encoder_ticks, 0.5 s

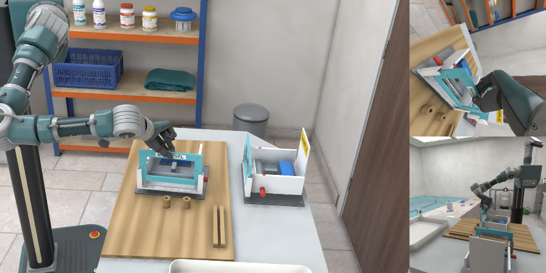R joints -40 52 45 108 103 -64 -103, 381 -433 165, 57 -11 -82, 26 96 5, 0, tips 15 40 123, 23 55 125, 6 54 125, -10 43 56, -22 42 51. Torso joints 812. Base. Camera 190 -1514 874, 23 83 -51, 97 -24 5
1594,2639,2556,3281,3218,1322,874,0,15,40,123,23,55,125,6,54,125,-10,43,56,-22,42,51,812,0,0,2048

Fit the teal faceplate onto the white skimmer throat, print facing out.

1603,2630,2512,3256,3215,1349,835,0,19,79,99,19,34,114,4,32,111,-10,43,56,-21,42,51,813,0,0,2048
